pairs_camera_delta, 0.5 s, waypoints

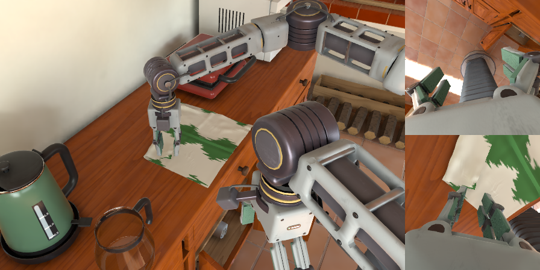R -99 30 1000, 1 77 64, 100 2 -4, 36. L 105 181 543, 0 77 64, -26 -62 74, 112. Camera 732, 0 -77 -64

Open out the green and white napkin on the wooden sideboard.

R: position x=-9 y=+7 z=+1 rotation rx=+0.0 ry=+1.7 rz=+1.9 | L: position x=+1 y=+0 z=+0 rotation rx=+0.1 ry=+0.0 rz=+0.0
